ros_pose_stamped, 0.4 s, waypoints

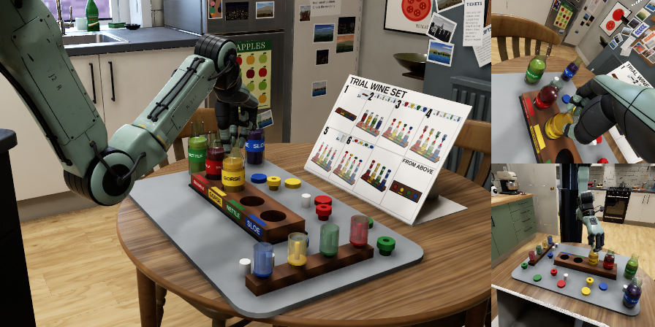R 599 -214 165, 0 0 -100, 98 -17 0, 29, tips 19 32 149, 31 80 150, 8 80 150, -13 52 68. Base. Camera -602 -532 576, 91 22 -35, 23 -97 0
pose: {position: {x: 0.5990, y: -0.2140, z: 0.1652}, orientation: {x: -0.766, y: -0.642, z: 0.001, w: 0.001}}
gripper: {position: 0.0288}
thumb: {thumb_x: 0.0193, thumb_y: 0.0317, thumb_z: 0.1485}
index: {index_x: 0.0311, index_y: 0.0796, index_z: 0.1503}
middle: {middle_x: 0.0082, middle_y: 0.0796, middle_z: 0.1500}
ring: {ring_x: -0.0134, ring_y: 0.0521, ring_z: 0.0676}
base: {forward: 0.0000, left: 0.0000, turn_left: 0.000}

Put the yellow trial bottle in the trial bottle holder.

pose: {position: {x: 0.6044, y: -0.2099, z: 0.1916}, orientation: {x: -0.766, y: -0.642, z: 0.001, w: 0.001}}
gripper: {position: 0.0492}
thumb: {thumb_x: 0.0193, thumb_y: 0.0210, thumb_z: 0.1482}
index: {index_x: 0.0310, index_y: 0.0899, index_z: 0.1502}
middle: {middle_x: 0.0082, middle_y: 0.0909, middle_z: 0.1492}
ring: {ring_x: -0.0134, ring_y: 0.0488, ring_z: 0.0753}
base: {forward: 0.0004, left: 0.0000, turn_left: 0.000}
